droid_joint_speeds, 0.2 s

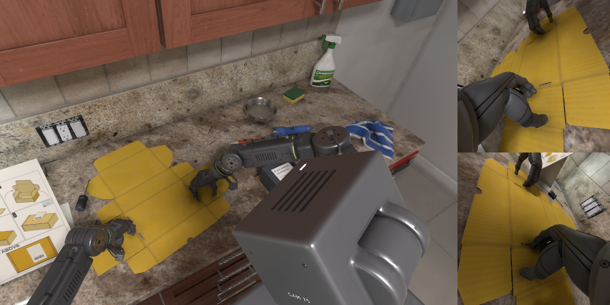R joints 78 40 -107 82 100 -29 -26, 565 -139 15, 0 0 -100, 53 85 0, 46, tips 13 10 104, 17 68 106, 3 68 105, -10 69 102, -23 71 92. L joints 51 44 -69 90 71 -46 -13, 548 149 15, 1 0 -100, -62 78 -1, 46, tips 13 -10 104, 17 -69 105, 3 -70 105, -10 -69 102, -23 -71 92. Torso joints 838. Base. Camera 43 165 868, 55 -42 -73, -57 -82 4

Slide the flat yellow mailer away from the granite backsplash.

[0.07, 0.04, -0.14, 0.23, -0.40, 0.16, 0.56, 0.42, 0.000, 0.000, 0.000, 0.000, 0.000, 0.000, 0.000, 0.000, 0.000, 0.000, 0.000, 0.000, 0.000, 0.000, 0.000, 0.00, 0.02, 0.02, -0.07, 0.21, -0.05, -0.26, 0.42, 0.001, 0.003, 0.000, 0.000, 0.000, 0.000, 0.000, 0.000, 0.000, 0.000, 0.000, 0.000, 0.000, 0.000, 0.000, 0.000, 0.000, 0.000, 0.00]
